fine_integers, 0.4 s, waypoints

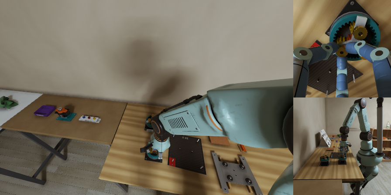R 281 148 92, 0 0 -100, 100 2 0, 15, tips 0 -16 147, 13 7 146, -13 8 146. Base. Camera 59 210 669, 74 0 -68, 0 -100 0
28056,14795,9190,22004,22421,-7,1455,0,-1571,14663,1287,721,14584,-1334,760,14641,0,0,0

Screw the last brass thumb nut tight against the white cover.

28063,14780,9256,29484,10858,-29,0,0,-461,14079,34,17,13848,-153,-169,13921,2,-2,0
